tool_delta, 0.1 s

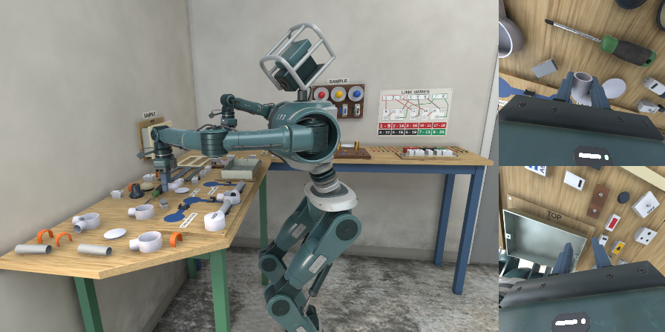R -121 275 1522, -5 100 -2, -37 0 93, 36. L -337 372 1097, -1 100 0, 6 0 100, 31. Base. Camera 1277, -1 26 96, 100 4 0

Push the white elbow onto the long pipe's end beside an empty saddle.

R500500500 L468514472500499481469 B500500500
